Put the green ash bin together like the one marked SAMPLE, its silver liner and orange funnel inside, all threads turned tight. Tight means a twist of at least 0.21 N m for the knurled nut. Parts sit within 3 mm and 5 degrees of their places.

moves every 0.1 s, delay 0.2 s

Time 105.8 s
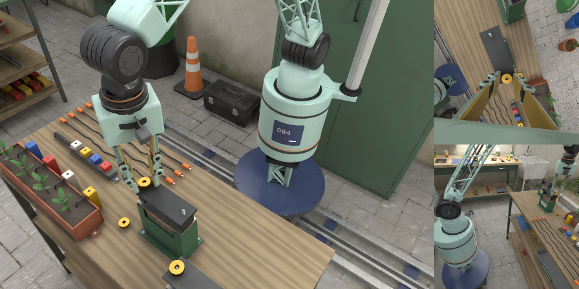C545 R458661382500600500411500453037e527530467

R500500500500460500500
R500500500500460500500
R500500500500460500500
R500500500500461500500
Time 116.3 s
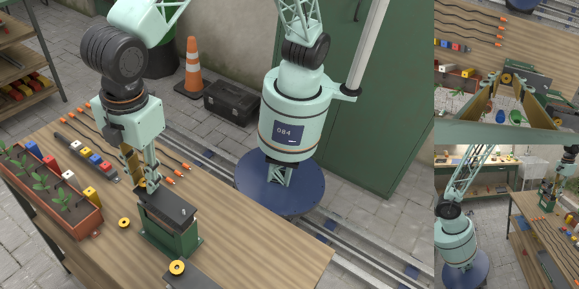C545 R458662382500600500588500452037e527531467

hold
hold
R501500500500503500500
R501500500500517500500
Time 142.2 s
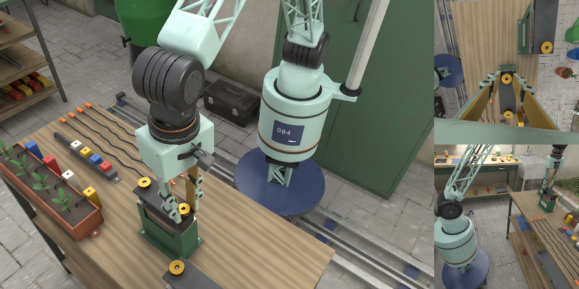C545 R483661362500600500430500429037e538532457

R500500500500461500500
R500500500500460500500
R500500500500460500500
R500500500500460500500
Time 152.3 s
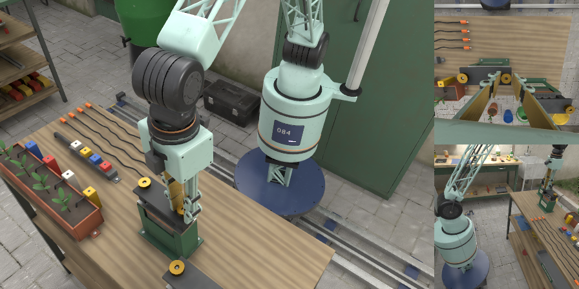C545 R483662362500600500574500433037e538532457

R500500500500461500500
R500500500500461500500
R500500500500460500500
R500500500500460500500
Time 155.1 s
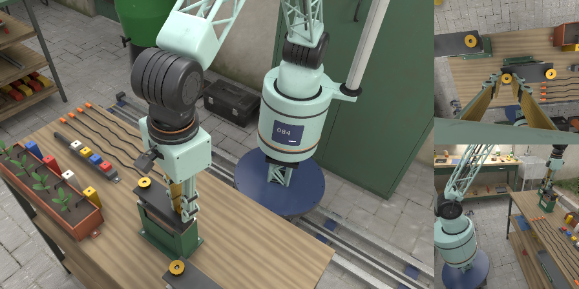C545 R483662363500600500451500587028e538532457

R500499500500541500500
R500499500500541500500
R500499500500540500500
R500499500500540500500
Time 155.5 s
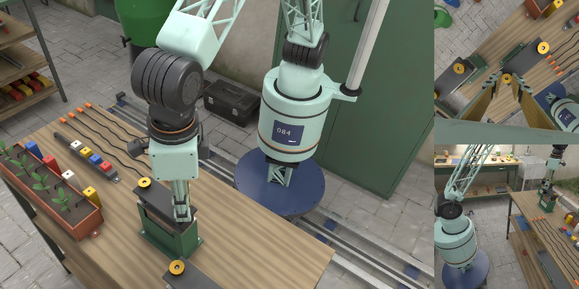C545 R483662363500600500512500599028e538532457

R500499500500540500500
R501499500500540500500
R501499500500540500500
R500499500500540500500
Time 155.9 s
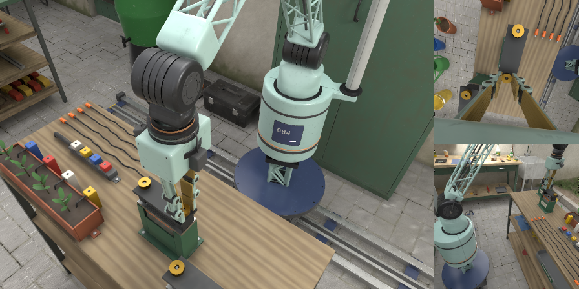C545 R483662362500600500567500574028e538532457

R500499500500540500500
R500499500500540500500
R501499500500540500500
R501499500500540500500
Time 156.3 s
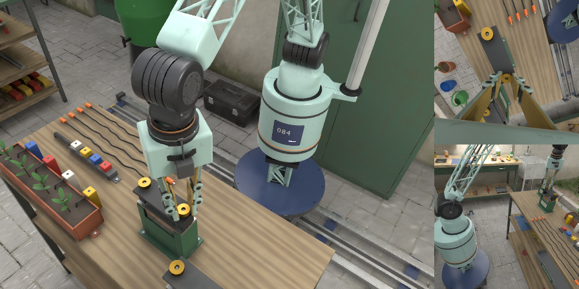C545 R483662362500600500596500528028e538532457

R501499500500539500500
R500499500500539500500
R501499500500540500500
R501499500500540500500
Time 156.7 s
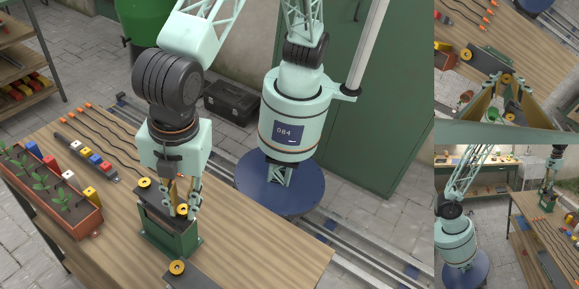C545 R483662362500600500595500467028e538532457

R501499500500540500500
R501499500500540500500
R501499500500540499500
R501499500500540499500
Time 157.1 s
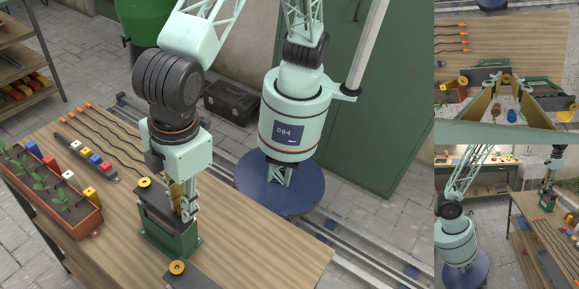C545 R483662362500600500558500419028e538532457

R501499500500540500500
R501499500500540500500
R501499500500540500500
R501499500500540500500
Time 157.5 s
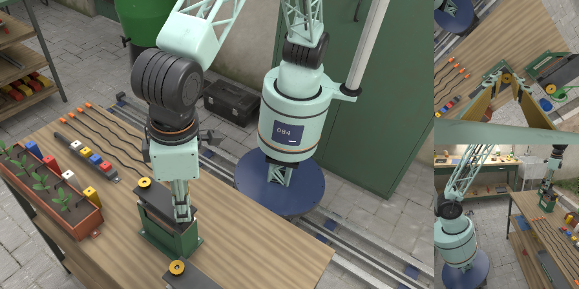C545 R483662363500600500500500400028e538532457

R501499500499540500500
R501499500499540500500
R501499500500540499500
R501499499500540499500
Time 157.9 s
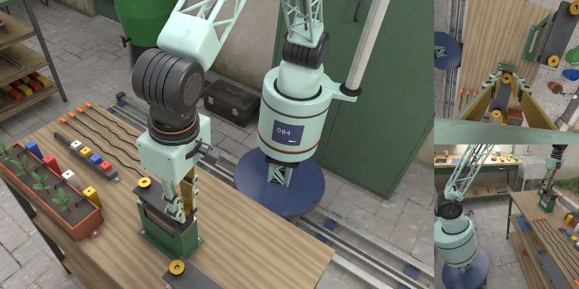C545 R483662363500600500442500419028e538532457

R501499499499540500500
R501499499499539500500
R501499499500539500500
R501499499500540500500
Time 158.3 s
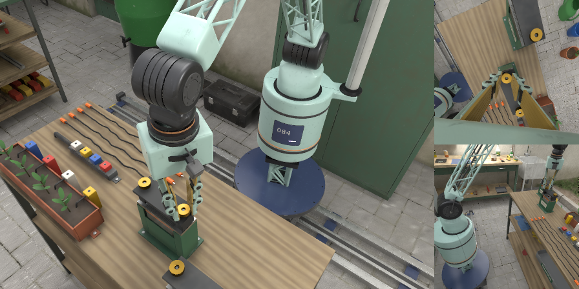C545 R483662363500600500405500468028e538532457

R501499499499535500500
R500499500499519500500
hold
R501499499500501500500
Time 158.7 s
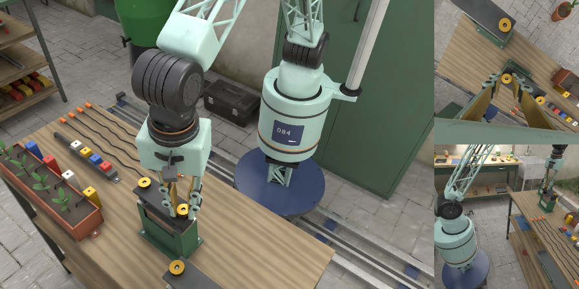C545 R483662363500600500403500526028e538532457

R501499499
hold
R500499499500499500510
R500499499500499500508
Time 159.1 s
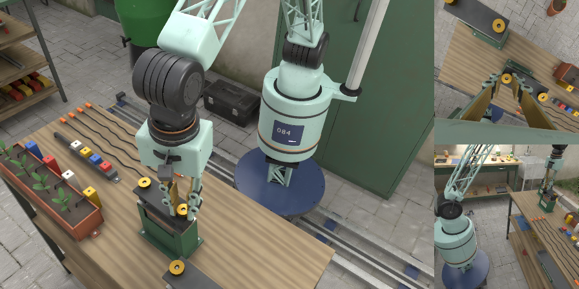C545 R483662363500600500405500531028e538532457

hold
hold
R500500501500495500500
R500501501500480499500
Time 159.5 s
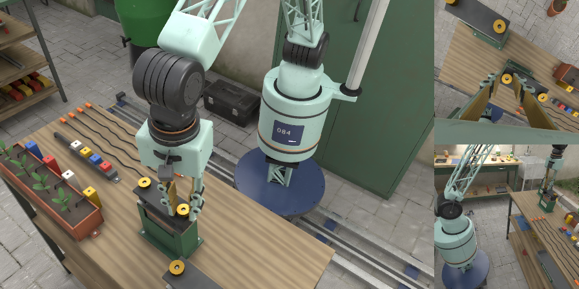C545 R483662362500600500405500530037e538532457

R500500500500466499500
R500500500500461500500
R501500500500461500500
R500500500500460500500
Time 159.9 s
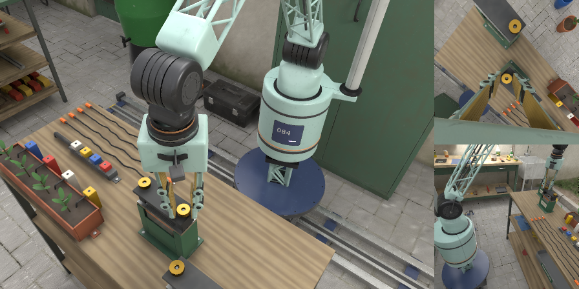C545 R483662362500600500400500495037e538532457

R499501500500460500500
R500500500500461500500
R500500500500461500500
R500500500500461500500
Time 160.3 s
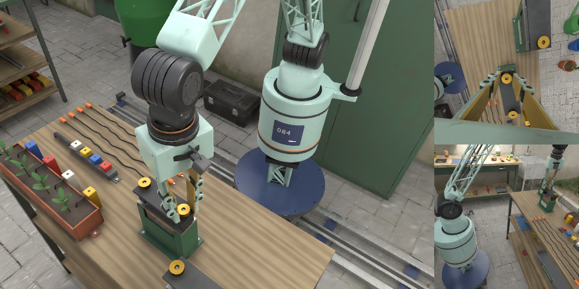C545 R483662362500600500426500432037e538532457

R500500500500461500500
R500500500500461500500
R500500500500461500500
R500500500500461500500
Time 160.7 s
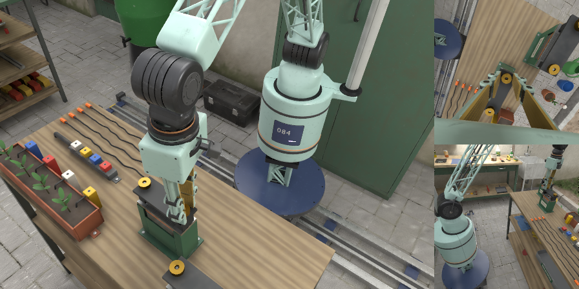C545 R483662362500600500471500404037e538532457

R500500500500461500500
R500500500500461500500
R500500500500461500500
R500500500500460500500
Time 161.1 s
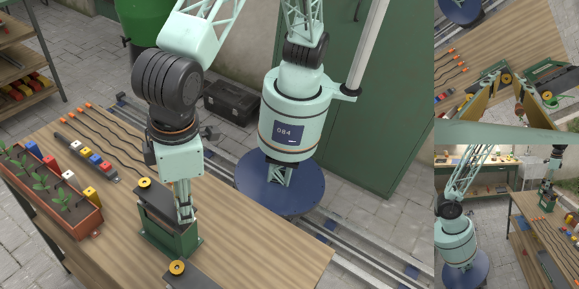C545 R483662362500600500531500405037e538532457

R500500500500460500500
R500500500500461500500
R500500500500461500500
R500500500500461500500
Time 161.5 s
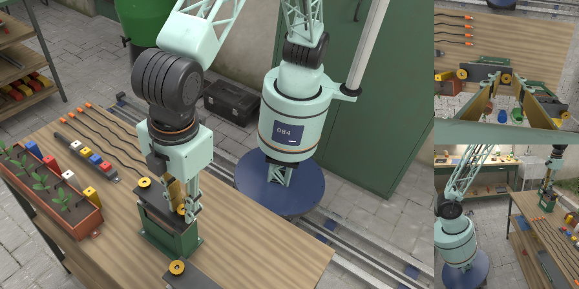C545 R483662362500600500585500447037e538532457

R500500500500461500500
R500500500500461500500
R500500500500461500500
R500500500500461500500
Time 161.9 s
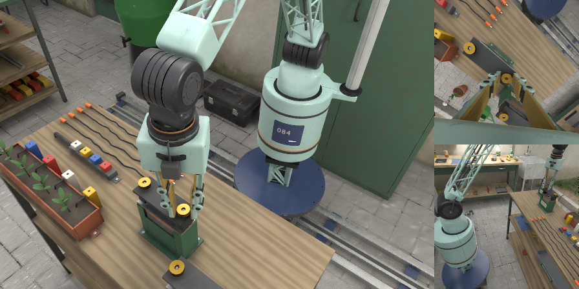C545 R483662362500600500600500497037e538532457

R500500500500461500500
R500500500500461500500
R500500500500460500500
R500500500500460500500
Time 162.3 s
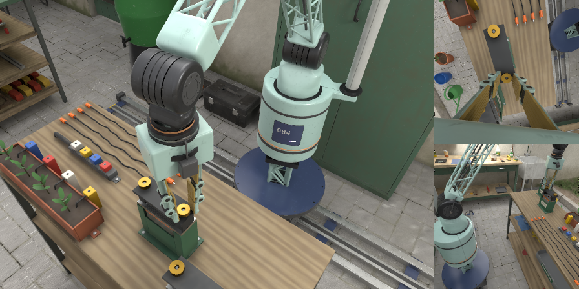C545 R483662362500600500584500555037e538532457

R500500500500461500500
R500500500500461500500
R500500500500462500479
R500500500500475500500
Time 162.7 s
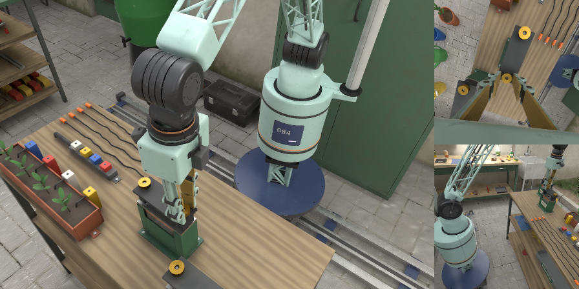C545 R483662362500600500530500596037e538532457

R500500500500491500500
hold
hold
hold
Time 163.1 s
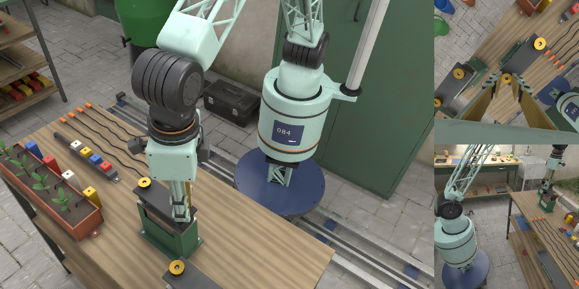C545 R483662362500600500507500600028e538532457

R500500500500501500500
R500500500500514500500
R500500500500530500500
R500500500500538500500
R500500500500539500500
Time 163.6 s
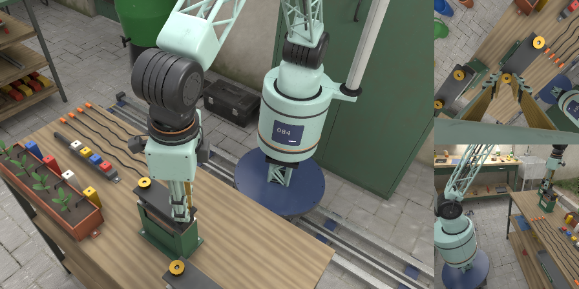C545 R483662362500600500516500599028e538532457

R500500500500539500500
R500500500500540500500
R500500500500540500500
R500500500500539500500
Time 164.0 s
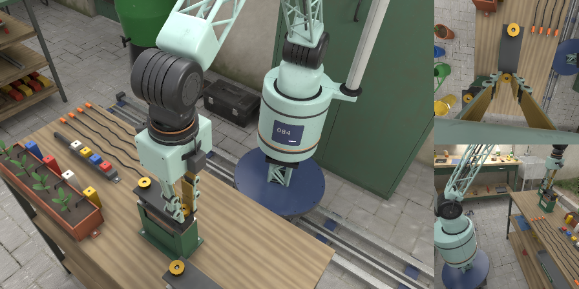C545 R483662362500600500569500573028e538532457

R500500500500539500500
R500500500500540500500
R501500500500540500500
R501500500500539500500
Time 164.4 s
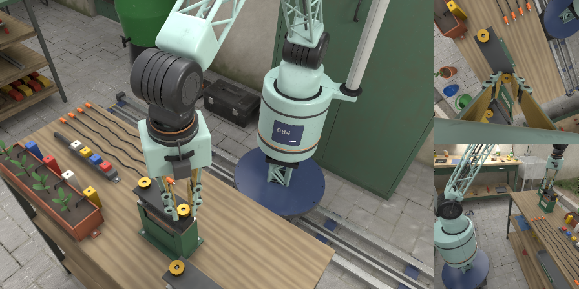C545 R483662362500600500598500520028e538532457

R501500500500539500500
R501500500500540500500
R501500500500540500500
R501500500500539500500
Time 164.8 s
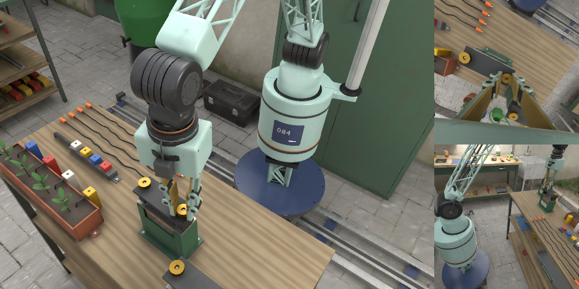C545 R483662362500600500591500460028e538532457

R501500500500539500500
R501500500500539500500
R501500500501539500500
R501500500501540500500
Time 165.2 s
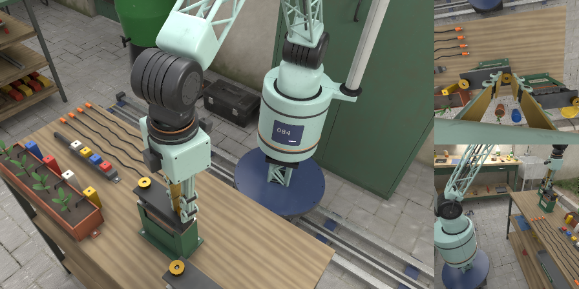C545 R483662362500600500551500414028e538532457

R501500500500540500500
R501500500500539500500
R501500500500539500500
R501500499500540500500
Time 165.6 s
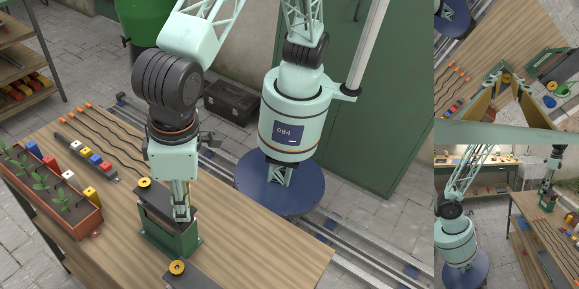C545 R483662363500600500485500401028e538532457

R501500499500539500500
R501500499500537500500
R501500499500536499500
R500499500500535499500
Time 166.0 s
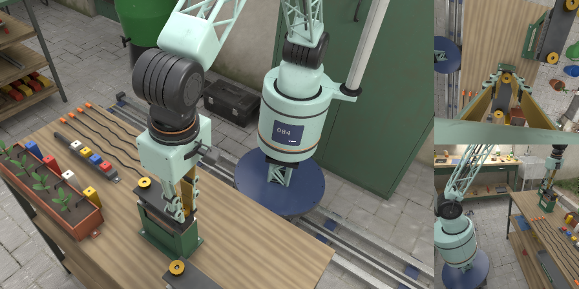C545 R483662363499600500437500422028e538532457

R500499501499532500500
R500499501499528500500
R501499500500520500500
hold
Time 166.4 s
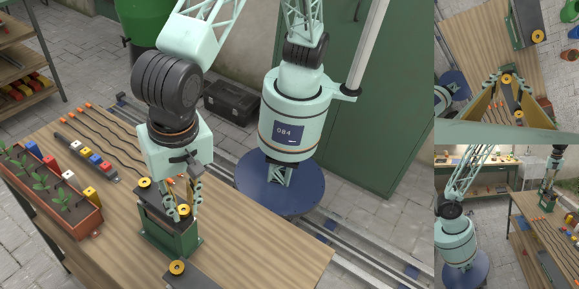C545 R483662362500600500407500463028e538532457

R501499500500504500500
hold
hold
R500499500500500500521
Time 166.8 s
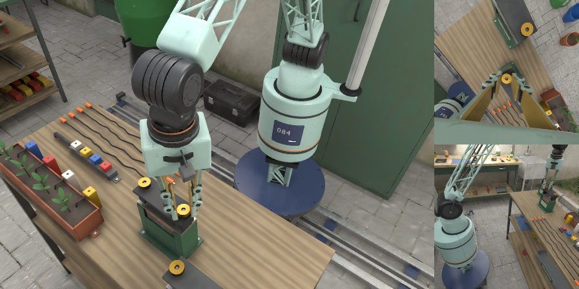C545 R483662362500600500402500480028e538532457

hold
hold
hold
hold
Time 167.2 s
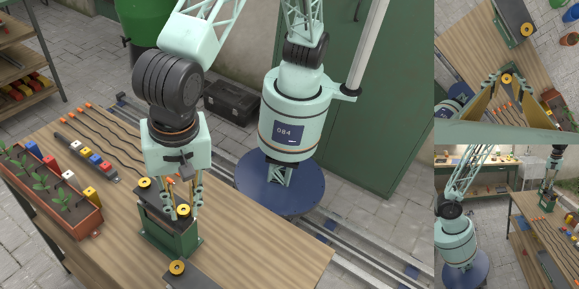C545 R483662362500600500402500481039e538532457

hold
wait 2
R500488500500500500531
R500476500
R501465501
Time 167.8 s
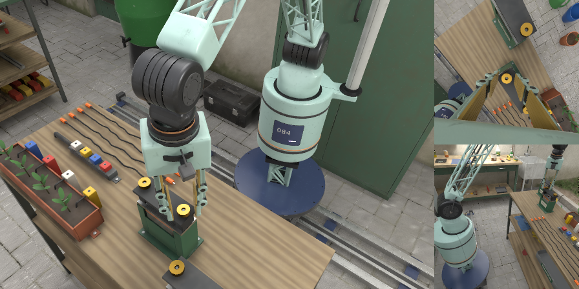C545 R483662362500600500402500481050e538532457

R500463499
R500466500
R500474500
R500483500
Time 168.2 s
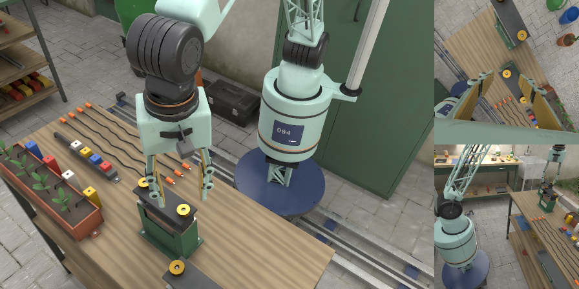C545 R483645362500600500402500481081e541528461

R500490500
R500497500
R500499500
hold
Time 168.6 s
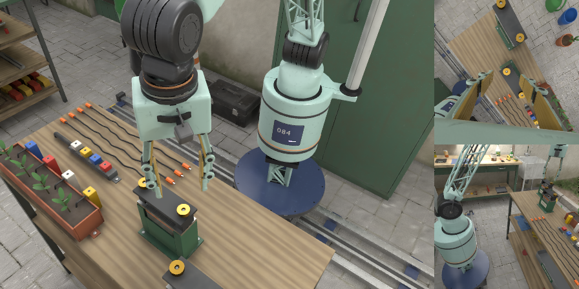C545 R483640363500600500402500481081e541528462

hold
R500512500500500500469
R500524500
R500534499
R500536500
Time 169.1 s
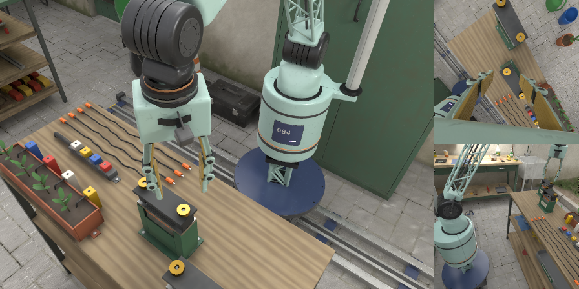C545 R483643362500600500402500481075e541528461

R500533500
R500527500
R500517501
R500510500
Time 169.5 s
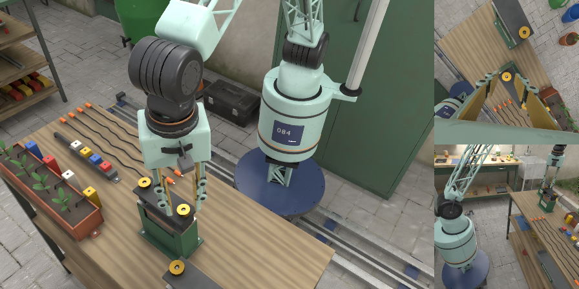C545 R483658362500600501402500481050e539531458

R500504501
R500502500
R500500500
hold
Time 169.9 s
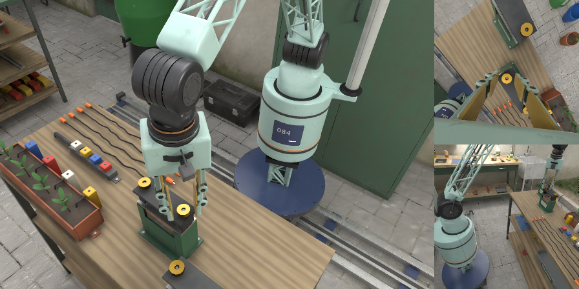C545 R483662362500600500402500481050e538532457

R500500500500500500466
hold
hold
hold
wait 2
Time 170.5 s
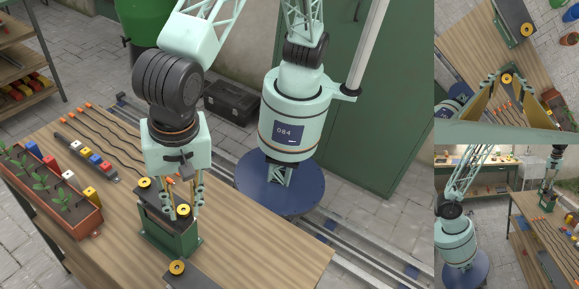C545 R483662362500600500402500481030e538532457

R500500500500501500500
R501500500500504500500
R501500500500506500500
R500499500500505500500
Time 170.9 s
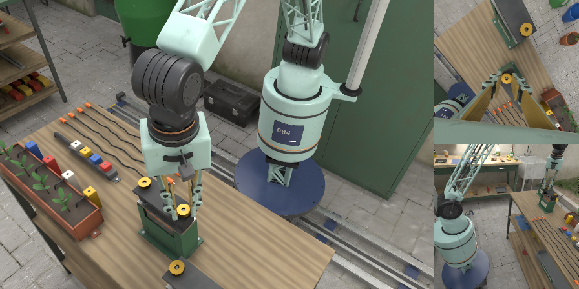C545 R483662362500600500402500481028e538532457

hold
hold
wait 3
R500498500
hold
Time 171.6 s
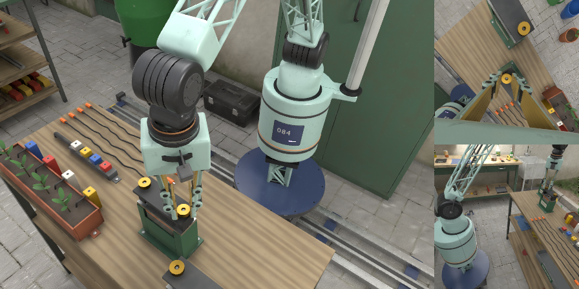C545 R483662362500600500401500486028e538532457

hold
R500498500500501500521
hold
hold
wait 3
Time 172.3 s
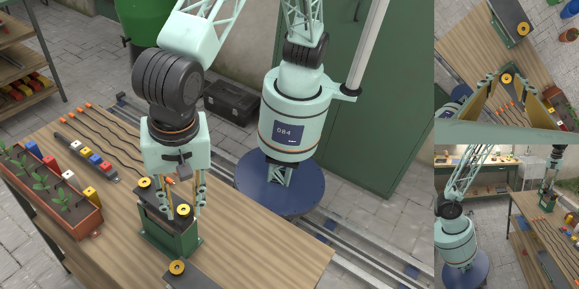C545 R483662362500600500401500486050e538532457

R500496501500500500520
R500489501
R500479500500500500522
R501469500
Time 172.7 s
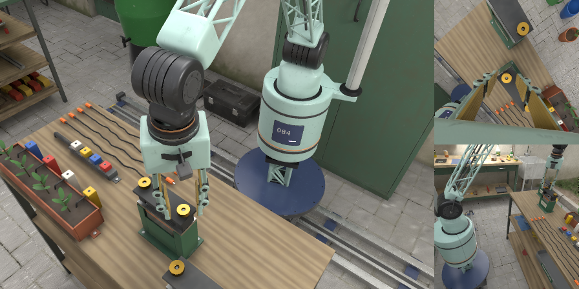C545 R483660363500600500401500486065e538532457

R500462500
R500460500
R500467499
R500476500
